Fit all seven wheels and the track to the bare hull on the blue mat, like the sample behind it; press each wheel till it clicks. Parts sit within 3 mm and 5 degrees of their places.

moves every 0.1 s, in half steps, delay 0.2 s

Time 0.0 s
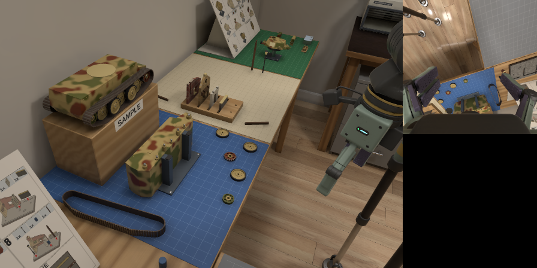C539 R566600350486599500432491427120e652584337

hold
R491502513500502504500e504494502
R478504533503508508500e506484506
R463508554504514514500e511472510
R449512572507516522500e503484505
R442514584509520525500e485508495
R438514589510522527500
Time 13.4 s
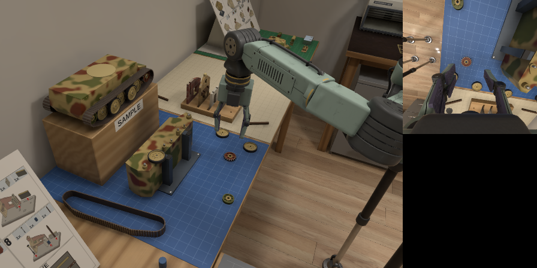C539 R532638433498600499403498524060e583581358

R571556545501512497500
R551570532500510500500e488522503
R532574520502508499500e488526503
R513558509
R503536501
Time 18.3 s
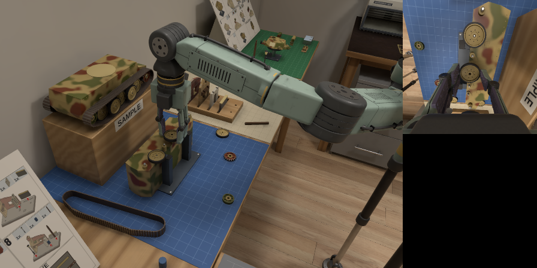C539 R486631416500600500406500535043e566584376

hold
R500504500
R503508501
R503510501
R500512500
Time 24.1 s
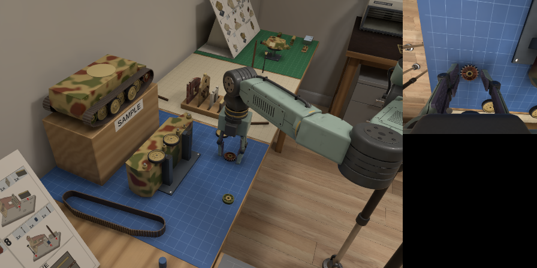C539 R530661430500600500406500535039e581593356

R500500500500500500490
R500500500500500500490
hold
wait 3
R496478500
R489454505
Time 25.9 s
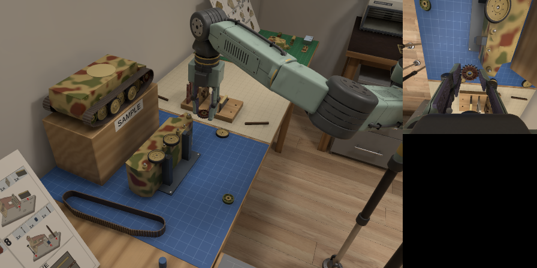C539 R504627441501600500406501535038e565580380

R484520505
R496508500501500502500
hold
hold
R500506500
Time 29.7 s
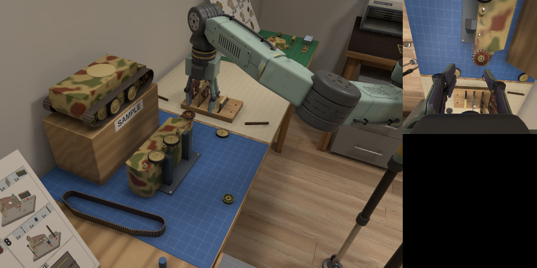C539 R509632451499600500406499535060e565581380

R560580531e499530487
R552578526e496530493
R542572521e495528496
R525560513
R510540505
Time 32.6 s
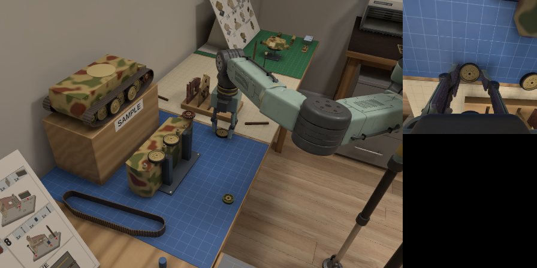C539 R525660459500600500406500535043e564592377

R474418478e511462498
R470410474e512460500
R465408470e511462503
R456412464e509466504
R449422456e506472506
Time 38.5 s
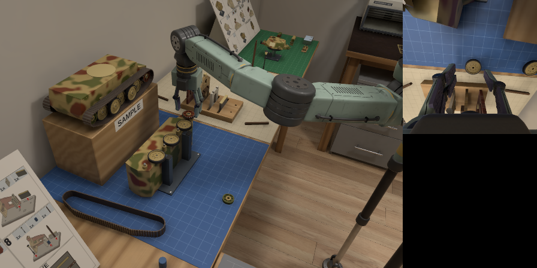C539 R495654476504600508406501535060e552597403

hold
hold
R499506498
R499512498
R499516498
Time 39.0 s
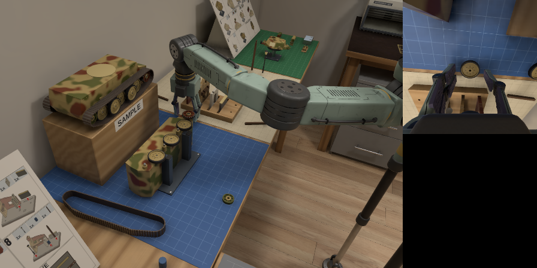C539 R495658476503600508406500535060e552599403

R500512500
R500506500
R500502500
R500502500500500500460
R500500500500500500460
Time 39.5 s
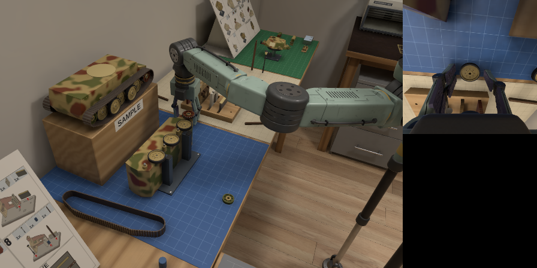C539 R495661476503600508406500535060e552600403

R500500500500500500460
R500500500500500500460
R500500500500500500460
R500500500500500500490
R500500500500500500490
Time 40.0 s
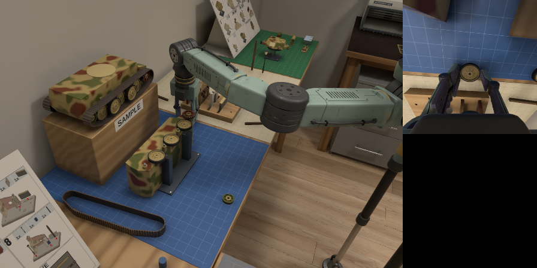C539 R495661476503600508406500535044e552600403

R500500500500500500490
hold
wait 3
R500478496
R499454491e504474495
R499432477e509462485
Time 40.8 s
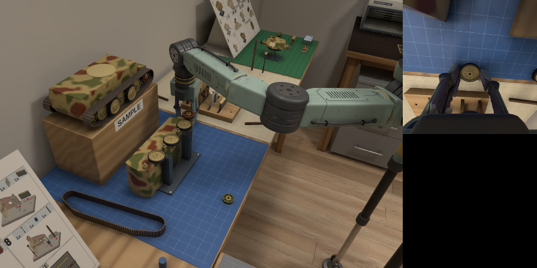C539 R495659476503600508406500535043e552599403

R497418462e514456477
R496414453e514456477
R494410449e517454478
R495416444
R496420437
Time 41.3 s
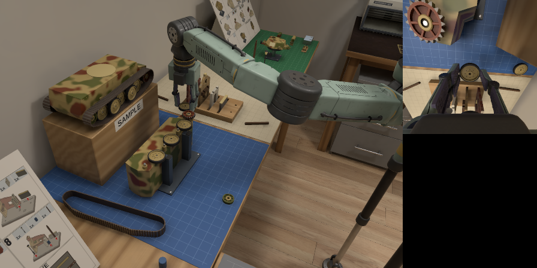C539 R494638466503600509406500535043e556588397

R494432423
R494448412
R493474403e527488450
R492496401e527492450
R492512401
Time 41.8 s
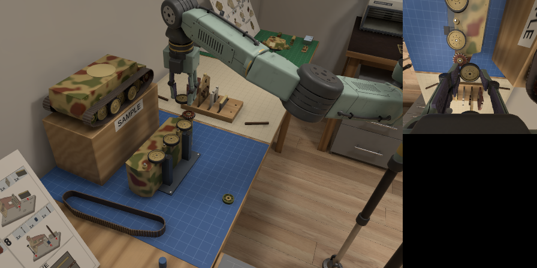C539 R492622444503600509406500535043e561581387

R491522411
R494528435
R498528466
R500518486498500501500
R500506496
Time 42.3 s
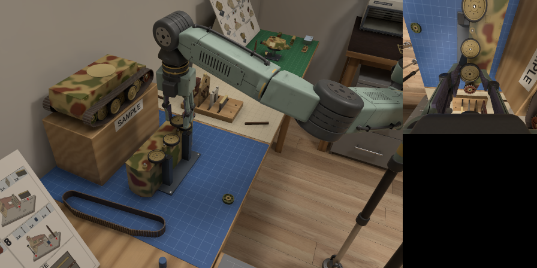C539 R491627424504600509406500535043e566585377

hold
hold
R500504500
R500508500
R500512500
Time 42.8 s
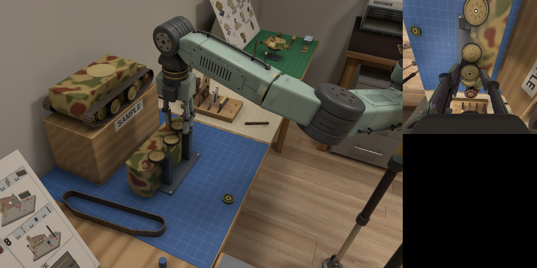C539 R490628424503600508406500535043e566585376

R500512500
R500512500
R500512500
R500512500
R500516500
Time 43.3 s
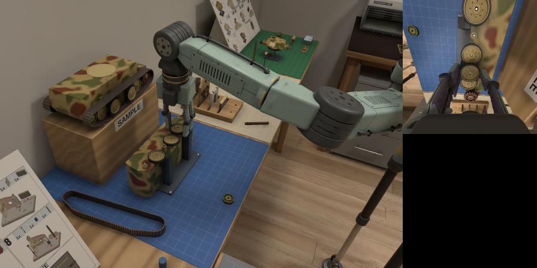C539 R490631424503600508406500535043e566587375

R500520500
R500524500
R500526500
R500522500e502504496
R500516500e502498499
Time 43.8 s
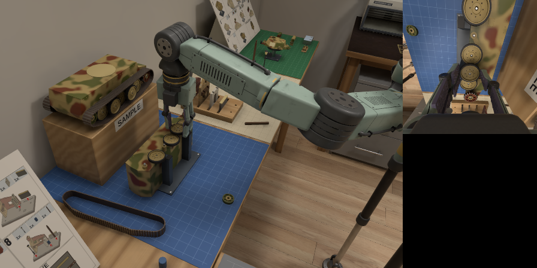C539 R490631424502600508406499535044e566587375

R500508500
R500504500
R500500500
hold
hold
R500500500499500498513
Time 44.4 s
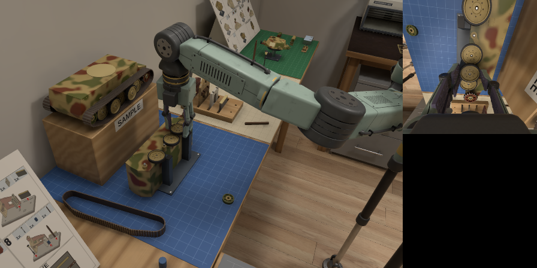C539 R490631424503600508406499535043e567586375

hold
hold
hold
hold
hold
R500490500
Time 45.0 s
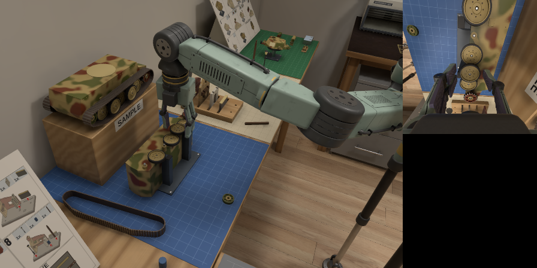C539 R490631424503600508406500535056e566586376

R503474501
R518460505
R539454513
R558458520e527472476
R574464527e533472470
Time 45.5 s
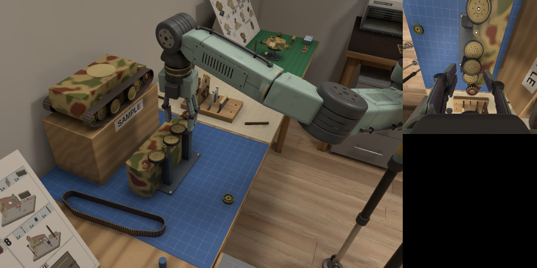C539 R494624425503600508406500535056e568583374

R576472528e533480470
R574476527e529484475
R562478523e523486481
R547484515e516488488
R530492510
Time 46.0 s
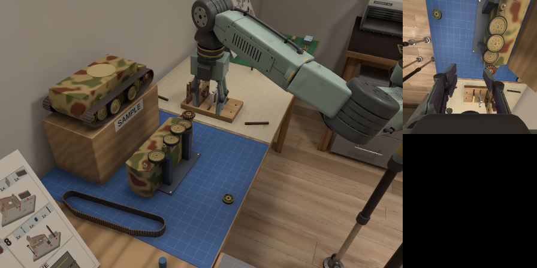C539 R513616432502600508406499535056e576577367

R512498504
hold
hold
B504501500
B516503500
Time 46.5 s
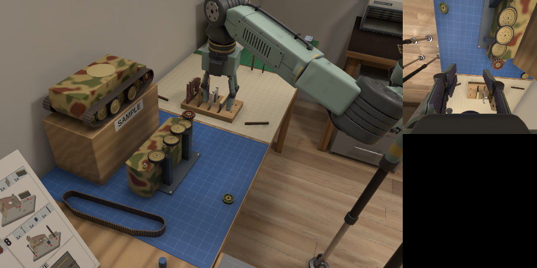C539 R517615433503600508406500535056e577576366

B531507500
B545509499
B551511499
B549510500
B541509500
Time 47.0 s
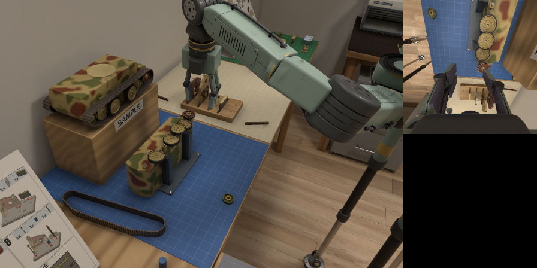C539 R499615434503600508406500535056e560576368

B526506500
B510502500
R504494500501500502500
hold
hold
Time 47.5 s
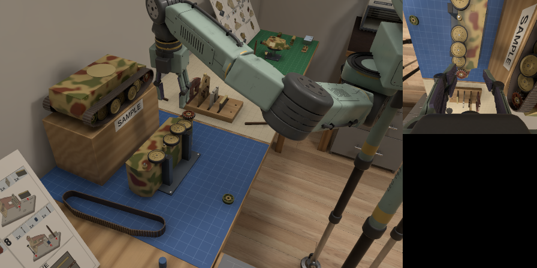C539 R487615435503600508406500535056e547576368

hold
hold
R502498503500500500504
R507496522
R512494545498502501500
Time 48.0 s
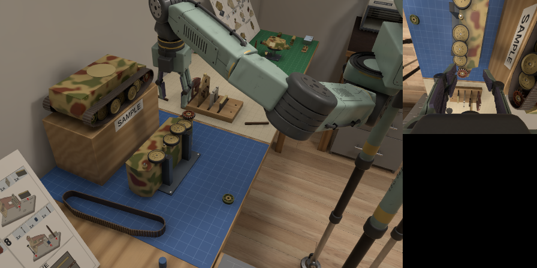C539 R487615435503600508406500535057e547576368

R520496573495502503500
R525500593494502502500e471478551
R522506602494504502500e466478562
R512514606495504503500e460486572
R489532599495502503500e455502578
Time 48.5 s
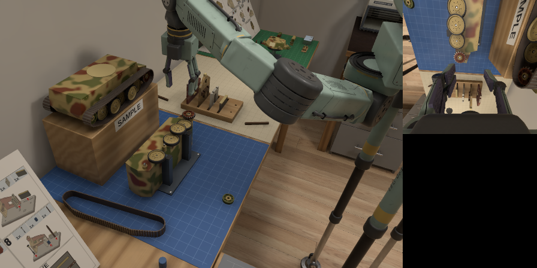C539 R492614455502600504407500537060e540572379

R466548588497502502500e453516579
R446560572497504502500e455526578
R434568556495504503500e460534575
R426572547495504503500e463540573
R425570542496502505500e468542570
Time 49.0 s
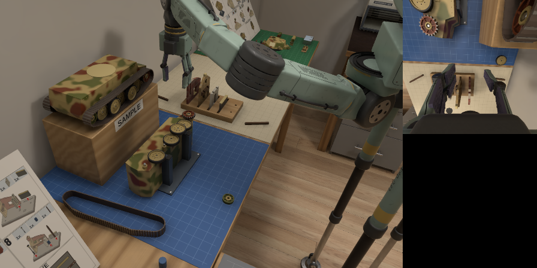C539 R482628477500600499408501540060e528576401

R424572541496502505500e473542574
R425572538494504506500
R428574536494504506500
R438576532496502505500
R458566519498502504500
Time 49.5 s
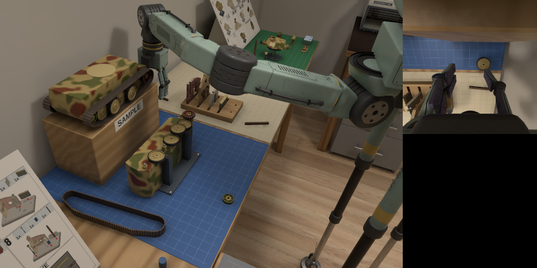C539 R463647489498600493409501542060e521589423

R478550507
R491528501
hold
hold
hold
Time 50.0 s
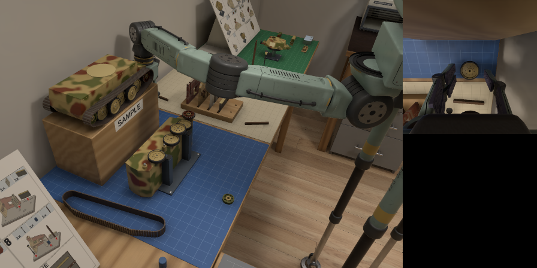C539 R457658492496600492410500543060e520596430

R499506498
R499514498e498502501
R500516500
R500510500
R500506500
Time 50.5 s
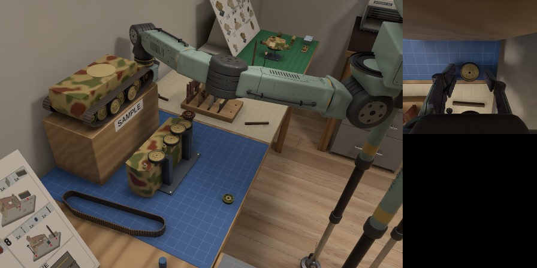C539 R457660492496600492410500543060e520596430

hold
hold
R500500500500500500460
R500500500500500500460
R500500500500500500460
R500500500500500500460
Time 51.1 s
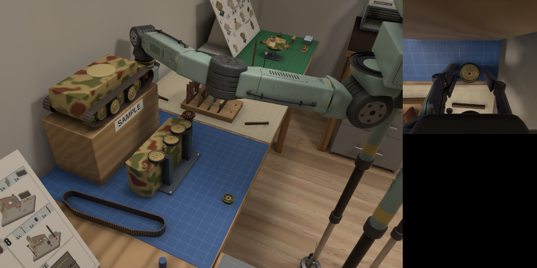C539 R457661492496600492410500543058e520597430

R500500500500500500460
R500500500500500500490
R500500500500500500490
R500500500500500500490
hold
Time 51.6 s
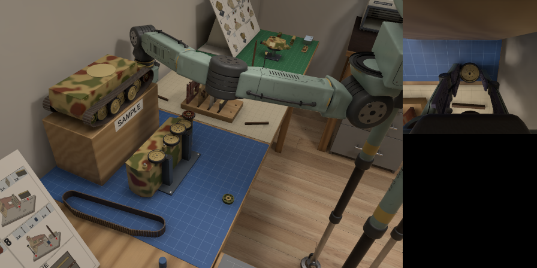C539 R457661492496600492410500543043e520597430

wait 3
R507478496
R512456490
R528436477e506458461
R544430465e510448441
R558426457e517446426
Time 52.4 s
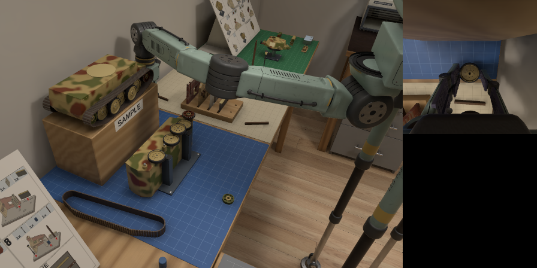C539 R459655490496600492410499543043e521592425

R561426454e518452432
R562426452e524452433
R562428452e527454438
R561430447e532456438
R560430441e536458437
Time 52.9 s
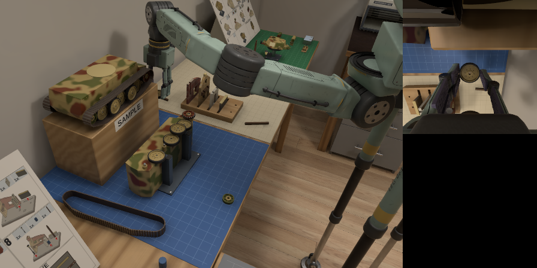C539 R474635478495600492410499543043e527578405

R549438431e538466436
R539448419e542472431
R526460406e544482427
R513472400e543492430
R501484396e543500433
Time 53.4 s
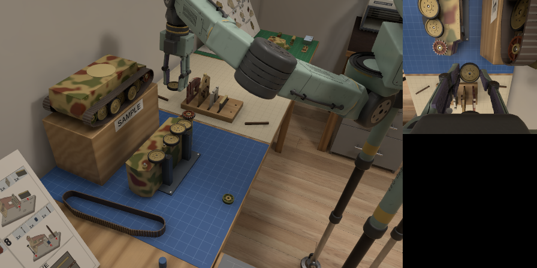C539 R487618460495600493410499543043e538569386

R491492392e542504438
R486498391e539510442
R485500394e536512449
R484504396e537514453
R484510399e534516457
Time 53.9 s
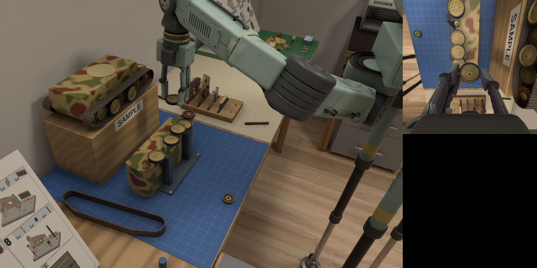C539 R486615431496600493410499543043e550571369

R487532411e529524460
R491552433e520528468
R494556461
R497544488
R501526497
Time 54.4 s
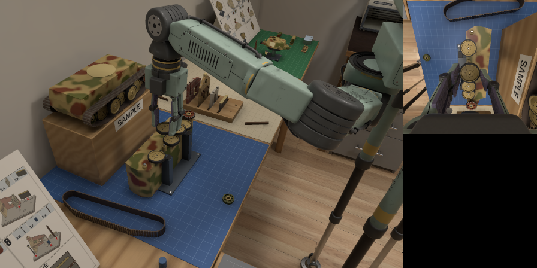C539 R483623408496600493410500543043e556577359

R500508500
hold
hold
R500504500
R500508500
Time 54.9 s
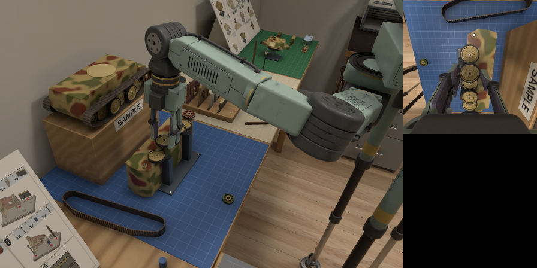C539 R483628408496600492410500543043e556579358

R500512500
R500510500
R500508500
R500506500
R500504500
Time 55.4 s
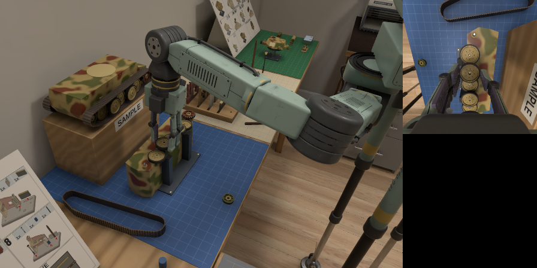C539 R483631408496600492410500543043e556580358

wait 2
R500504500
R500508500
R500510500
R500514500
R500520500
R500522500
R500524500
R500520500
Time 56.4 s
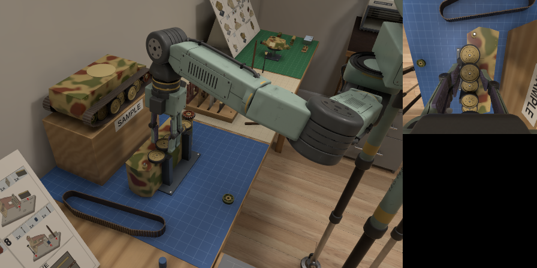C539 R483631408495600492410499543043e556581357

R500514500
R500508500
R500502500
R500498500
R500496500
